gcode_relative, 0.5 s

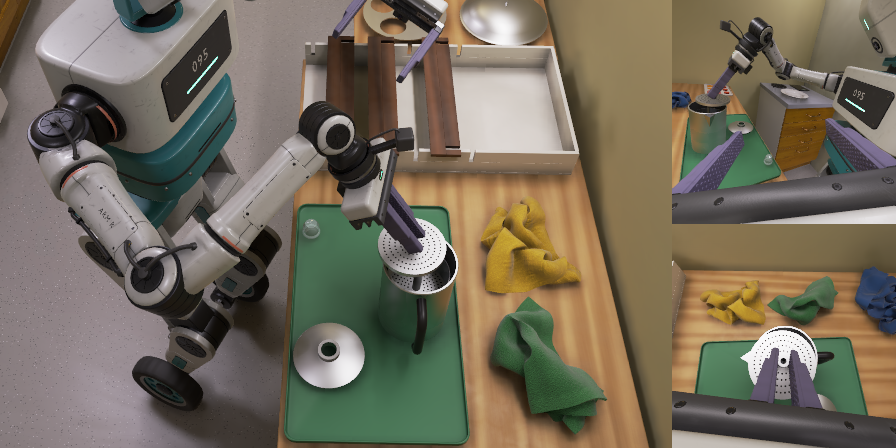R 588 -115 225, 52 12 -85, 23 -97 0, 16. L 382 187 289, -14 -97 -18, -94 7 34, 128. Camera 744 -749 1146, -24 53 -81, 91 42 0

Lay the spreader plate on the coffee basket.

T1 G91 G1 X13.3 Y-0.8 Z-14.2 A0.0 B-0.3 C-0.4 S0.0
